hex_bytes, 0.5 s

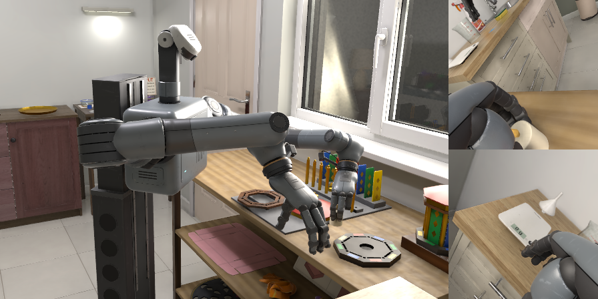R 175 439 908, 0 100 0, 66 0 -75, 96, tips 17 -13 122, 29 106 123, 6 107 125, -18 107 121. L 364 574 1335, -2 100 -2, 29 2 96, 32, tips 17 -20 124, 25 -69 125, 6 -69 124, -13 -42 57. Base. Camera 665, 1 27 96, 100 -2 0

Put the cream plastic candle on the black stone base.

8008008008008008000008008008008008008008008008008008008003D95B886981B8055D2D2E800800800800800800800800800800800800800800800
